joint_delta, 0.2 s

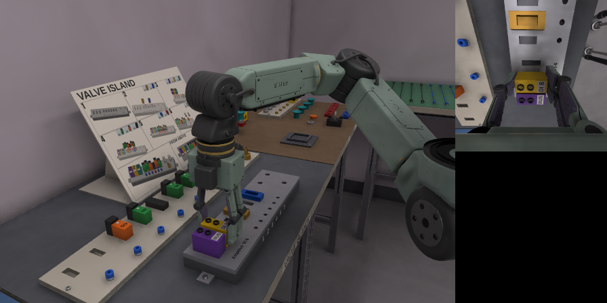R joints 55 114 -74 121 -61 90 159, 594 79 62, 0 0 -100, -100 0 0, 53. Torso joints 576. Base. Camera 333 535 425, 43 -82 -38, -89 -46 -2

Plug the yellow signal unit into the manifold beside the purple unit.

R496490493505489499505491
